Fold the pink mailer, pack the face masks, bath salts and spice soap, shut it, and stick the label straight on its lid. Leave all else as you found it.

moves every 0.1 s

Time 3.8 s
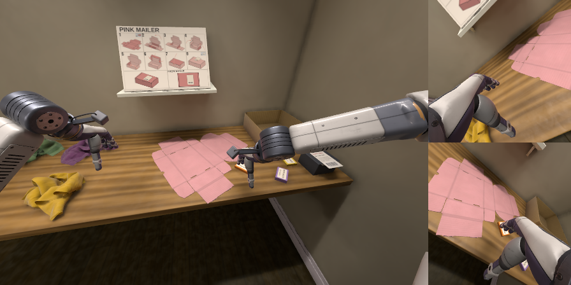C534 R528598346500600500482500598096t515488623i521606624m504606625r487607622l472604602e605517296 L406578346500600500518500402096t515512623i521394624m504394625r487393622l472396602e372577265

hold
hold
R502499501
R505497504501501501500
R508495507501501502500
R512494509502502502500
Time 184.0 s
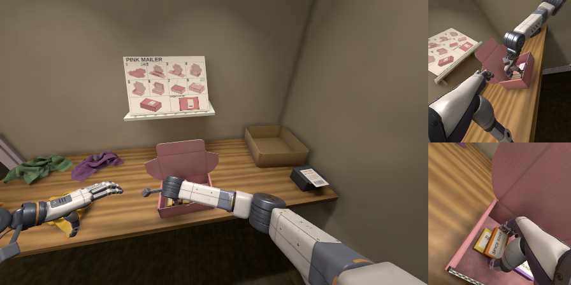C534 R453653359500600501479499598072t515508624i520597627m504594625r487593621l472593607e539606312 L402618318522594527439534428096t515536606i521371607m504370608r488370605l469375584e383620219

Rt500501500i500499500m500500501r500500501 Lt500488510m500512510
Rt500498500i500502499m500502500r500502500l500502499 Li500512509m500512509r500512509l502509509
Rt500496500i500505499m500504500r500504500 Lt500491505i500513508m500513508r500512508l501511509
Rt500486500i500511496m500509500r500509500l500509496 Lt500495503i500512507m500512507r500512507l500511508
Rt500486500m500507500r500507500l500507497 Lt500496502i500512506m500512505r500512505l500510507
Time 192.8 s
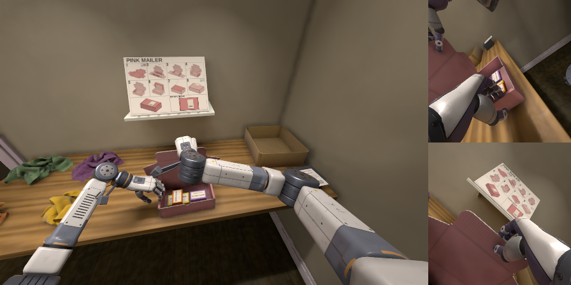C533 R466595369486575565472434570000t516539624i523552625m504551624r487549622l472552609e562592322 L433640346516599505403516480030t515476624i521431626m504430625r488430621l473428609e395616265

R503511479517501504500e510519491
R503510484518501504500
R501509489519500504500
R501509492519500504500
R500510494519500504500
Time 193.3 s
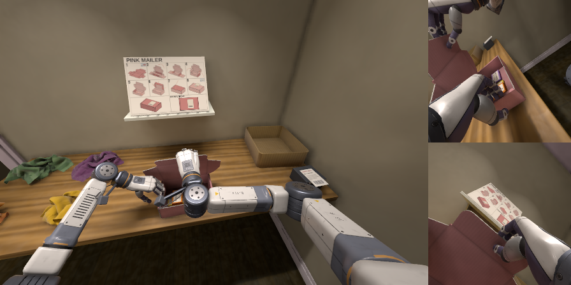C533 R467597363482552583477415548000t516539624i523553625m504551624r487549622l472553609e565599318 L433640346516599505403516480030t515476624i521431626m504431625r488430621l473428609e395616265

R500511497519500504500r502494497l502497499e501512493
R498515504516500504500e499510494
R496520513512500503500e496508495
R495528517511500502500e493510495 L500515500497500502500
R496533517512501503500t502526488i496485493e490513494 Lm500491504
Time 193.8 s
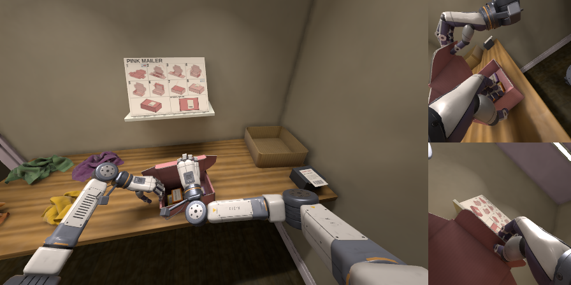C533 R466603366479527594482405523000t516541623i524553625m504552624r487551622l473551609e565604316 L433640347516599506404516479032t515476624i521430626m503429626r488430621l473428609e395616266

R498528513510501502500t502525488m500493497r502491496l502498499 L499515500
Rl499501500 Lm501494503
R500509507
Ri500485494r501494497 Li500503499m501496503
Li500504499
Rt502517493i500490496m501495498r500496498 L499516500m501497503
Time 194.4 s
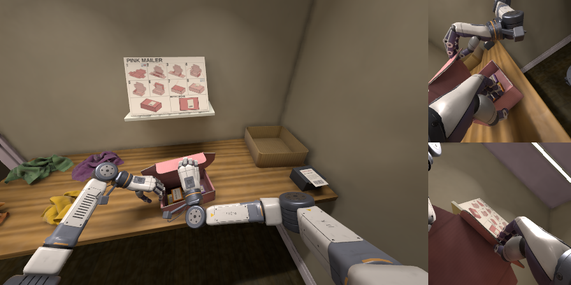C533 R466606367478519596483403515000t516540623i520554625m504552624r488549622l473551608e563606314 L433640347516599506404517479032t515476624i521430625m504427626r488430621l473428609e395616266

Rt500504499i500497499m500499500r500499499 L499519499m501498502
Rt500498500i499501500m500501500r500501500l500501500 L499522499i501500500
Rt500497500i499503500m500504500r501504500l500504500 L499522499i500499500m501499502
Rt500493500i499506500m500507500r500507500l500508500 Li500498501m501500503
Rt499491501i501509500m500509500r501514499l500512501
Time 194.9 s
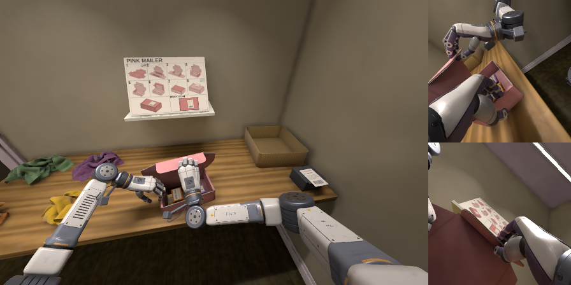C533 R466607367478520596483403516007t516536624i519559626m504557625r488555622l473555608e563607314 L433640347517598506404518479031t515476624i521433624m504428625r488430621l473428609e395617266

Ri501508499m500510500r500513499 Lm501501503
Ri502505499m500508500r501511498l500507500 Li500497501
Rm501504500r500503500l500504500 Li500496501m500502503
Rr499499500
R497505509498499502500i501497500m501499500r499497501 Li500495501
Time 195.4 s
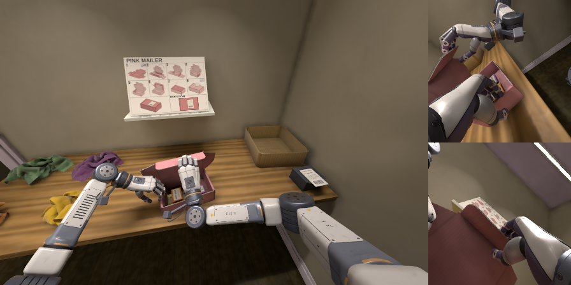C533 R466607367479520596483403516025t515529625i521570625m504569625r488568621l473567609e562607314 L433640347517598506404518479030t515476624i521433625m504428625r488430621l473428609e395617265

R494505514498497505500i501495500m500497500 Li500494502m501503503
R492506518497496507500m500496500r500497500
R492508519498496507500i500494499m500496500
R493512518500495506500i499494499m500496500r500497499 Li501493501m501504502
R494517515503494504500i499494499m500495499r500496499 Li501492501
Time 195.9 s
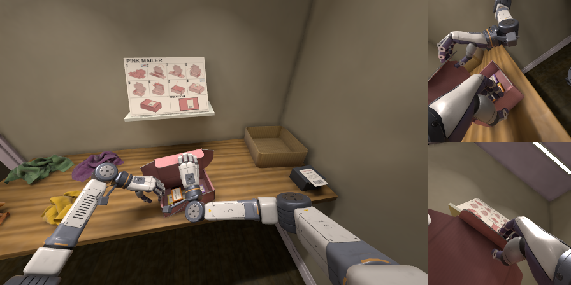C533 R463608373470517594493402516023t515529625i522568626m504567626r487566622l473567609e560607314 L433640347517598506404518479030t515476624i521433625m504428626r488430621l473428609e395617266

R495520513504494503500i499494499
R496521511504494502500i500494499m500495499r501497500 Li500491502m501505502
R497517509502496501500i500494499
R498512507500498500500m500495499r501500500 Li500490502
R498508505i499495499m500494498r500502500 Lm500506501
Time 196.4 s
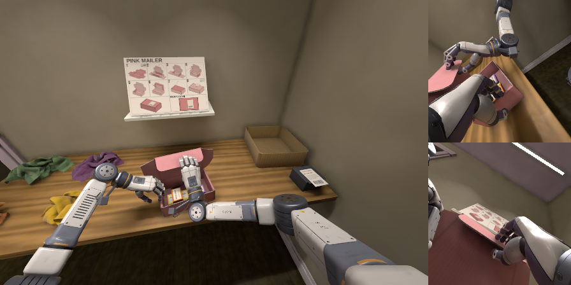C533 R462613376462509592496400508022t515529625i521565626m504567626r488563621l473567609e558608314 L433640347517598506404518479030t515476624i521433625m504428626r488430621l473428609e395617266

Rm500493498 Li500489501
Lm500507501
Rm500492497
Li501489502m501508501
hold
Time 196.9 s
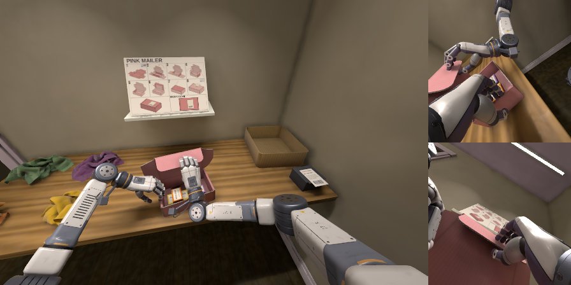C533 R462613376462509592496400508020t515529625i521563625m503566626r488565621l473567609e558608314 L433640347517598506404518479031t515476624i521432625m504428626r488430621l473428609e395617266

Rm501492497 Li501489502
Ri501498499 Lm501509500
R500500503496500499500
R503489498490501497500e517490505 Lm501510500
R506478493485501494500i500500499 Li501488501
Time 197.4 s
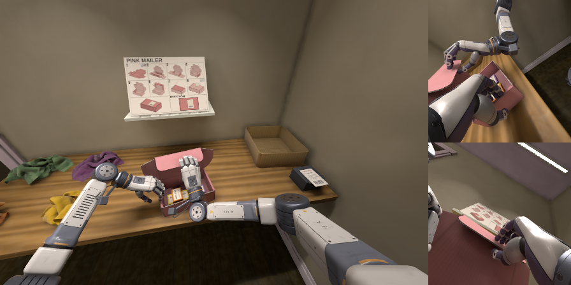C533 R462611374462514592495401513017t515529625i521562624m504562624r488565621l473567609e561607314 L433640347517598506404518480031t515476624i521432625m504428626r488430621l473428609e395616265

R507474489482501493500i500502501 Lm501511499
R506475487482500493500m500499500 Li500488502
R505474487483500494500 Li500498500
R504473486486499494500m500503501e511480508 Li499508499m500502503
R504474484490499495500i500501500m500505502e509480508 Li499510499m499498505
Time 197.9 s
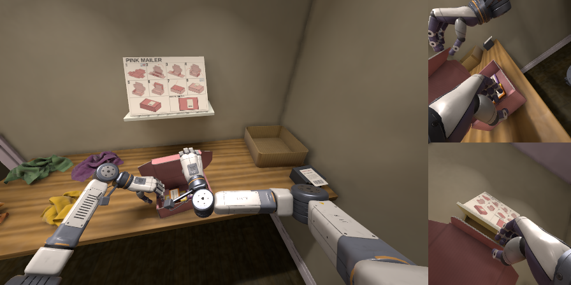C533 R466598366466544583483410541017t515529625i521564625m504560624r488565621l473567609e570599317 L433641347516599506404517480028t515476624i521424626m505443619r488430621l473428609e395617265

R504479486493500497500 Lm499494506
R502491494 Lm499491507
R499499501 Lm499489508
Lm499487509
Lm499485509
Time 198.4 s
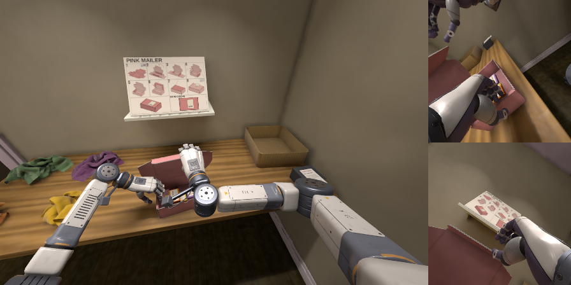C533 R468592361467550580481413546020t515529625i521565625m504564625r488565621l473567609e572596319 L433641347515599505403516480025t515476624i521431626m504441619r488430621l473428609e395617265

Lm499483510
Lm499482510
R498503504 Lm499481510
R498504505 Lm499481510
Lm498480509
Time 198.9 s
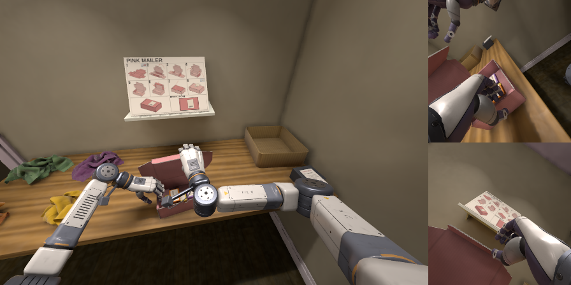C533 R468593362467550580481413546020t515529625i521565625m504564625r488565621l473567609e572596319 L433641347515599505403516479026t515476624i521431626m504439620r488430621l473428609e395616265

Lm498479509
hold
Lm498479509
R500502503t500499500m500501500r500501500l500501500 Lt500496500i500504500m499487509r500504500l500504500
R509499500 L501511501t500494499i500505499m500491506
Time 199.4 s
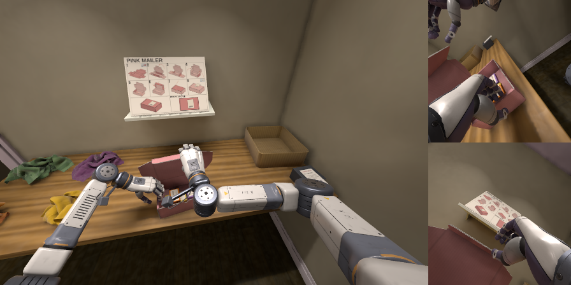C533 R468593362467550580481413546021t515529625i521565625m504565626r488565621l473567609e572596319 L432641347515599505403516479024t515474624i521432626m504438620r488432621l473430609e395616265

R520497497499500500500 L501503501t501484496i500510497m500496504
R526496499496500501500 L500496501t502482495i500510497m500497503r500504500l500504500
R525497502493500502500e525492495 L498488499t501492498i500506498m500496503
R522498504491501503500e521490496 L483478494499499500500i500503500m500500501r500499500l500499500
R518499506490501504500 L466473488500498499500t498513504i500494502m500500501r500498500l500498500
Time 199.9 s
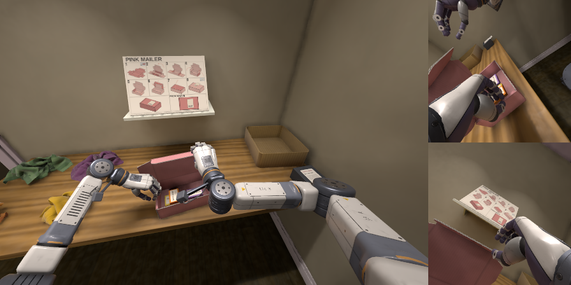C534 R480591361466556575484418555021t515528625i521565625m504565626r488566621l472568609e583593315 L428635344514599503403514478007t516460621i521441624m504435624r488435621l472433609e393615264

R514501507490501504500 L462475489499491497500
R512502509490500504500 L470480493497483495500
R513502510490500503500 L481483498496478493500t500504501
R514501510490501504500 L488486500496478492500
R514501509490501504500 L491488501496478492500
